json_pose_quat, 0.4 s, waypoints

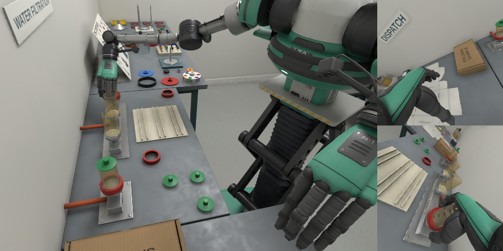R 462 -558 91, 9 -2 -100, 48 88 3, 66, tips 15 6 124, 21 87 125, 4 87 125, -12 88 122, -27 89 109. L 439 270 287, 1 0 -100, -100 0 -1, 96, tips 15 12 123, 21 -106 124, 4 -106 125, -13 -107 122, -28 -104 102. Camera 714 330 585, -48 -64 -60, -82 57 3
{"right": {"position": [0.462, -0.558, 0.091], "rotation": [0.049, 0.249, 0.967, 0.001], "gripper": 0.066, "thumb": [0.015, 0.006, 0.124], "index": [0.021, 0.087, 0.125], "middle": [0.004, 0.087, 0.125], "ring": [-0.012, 0.088, 0.122], "little": [-0.027, 0.089, 0.109]}, "left": {"position": [0.439, 0.270, 0.287], "rotation": [0.004, -0.707, 0.707, -0.002], "gripper": 0.096, "thumb": [0.015, 0.012, 0.123], "index": [0.021, -0.106, 0.124], "middle": [0.004, -0.106, 0.125], "ring": [-0.013, -0.107, 0.122], "little": [-0.028, -0.104, 0.102]}}

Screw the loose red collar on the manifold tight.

{"right": {"position": [0.463, -0.558, 0.090], "rotation": [0.048, 0.261, 0.964, 0.000], "gripper": 0.051, "thumb": [0.015, 0.013, 0.124], "index": [0.021, 0.078, 0.125], "middle": [0.004, 0.079, 0.125], "ring": [-0.012, 0.080, 0.122], "little": [-0.027, 0.081, 0.109]}, "left": {"position": [0.440, 0.270, 0.287]}}
